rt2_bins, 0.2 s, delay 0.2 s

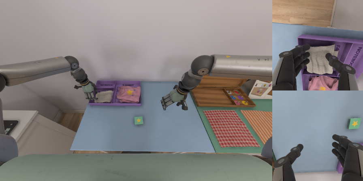R 422 -229 929, 0 8 -100, -12 99 8, 82, tips 0 -51 145, 23 49 147, 0 49 147, -23 49 147. L 558 336 845, 0 -8 -100, 100 0 0, 44, tips 0 32 145, 23 -30 146, 0 -30 146, -23 -30 147. Base. Head 0 52. Camera 130 0 1451, 62 0 -79, 0 -100 0

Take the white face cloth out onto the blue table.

0 128 128 128 128 128 128 90 128 128 128 128 128 128 128 128 128 128 128 128 128 128 128 128 128 128 167 128 128 128 128 128 128 128 128 128 128 128 128 128 128 128 128 128
